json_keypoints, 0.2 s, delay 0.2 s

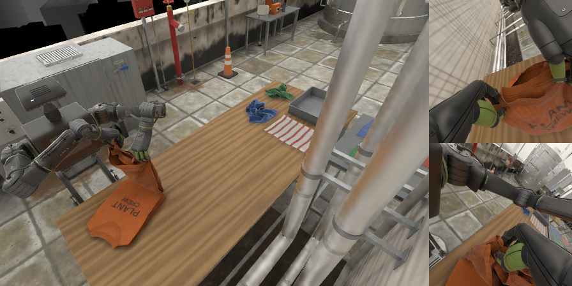R 323 125 323, 0 0 -100, -22 98 0, 4, tips 19 42 122, 21 62 126, 4 61 126, -13 57 122, -27 57 109. L 492 177 322, 0 0 -100, -37 93 1, 1, tips 16 -43 122, 22 -59 126, 4 -58 125, -12 -53 122, -28 -54 110. Base. Camera 1278 -134 1113, -51 52 -68, 73 68 -4
{"right": {"points": [323.6, 124.6, 443.3, 325.9, 113.4, 323.3, 320.7, 136.8, 323.4], "thumb": [18.7, 42.4, 121.7], "index": [21.0, 61.9, 125.8], "middle": [4.3, 61.0, 125.5], "ring": [-13.0, 56.8, 122.4], "little": [-27.3, 56.6, 109.4]}, "left": {"points": [492.3, 176.9, 442.2, 488.0, 187.0, 322.2, 495.7, 167.8, 322.1], "thumb": [16.5, -43.2, 122.4], "index": [22.3, -59.4, 125.8], "middle": [4.3, -58.4, 125.2], "ring": [-12.2, -52.6, 121.8], "little": [-27.6, -54.5, 109.5]}, "base": [0.0, 0.0, 0.000]}

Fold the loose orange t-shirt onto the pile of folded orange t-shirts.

{"right": {"points": [331.5, 96.9, 413.1, 333.4, 89.6, 292.9, 329.1, 109.1, 293.3], "thumb": [19.1, 64.6, 110.6], "index": [20.0, 44.6, 119.5], "middle": [4.7, 51.8, 121.5], "ring": [-12.7, 55.0, 121.7]}, "left": {"points": [501.3, 149.0, 412.2, 496.0, 160.8, 292.4, 503.4, 142.3, 291.9], "thumb": [18.5, -67.4, 110.2], "index": [20.2, -40.8, 117.8], "middle": [4.7, -49.4, 121.2], "ring": [-12.2, -52.5, 121.8], "little": [-27.6, -54.4, 109.5]}, "base": [0.0, 0.1, 0.000]}
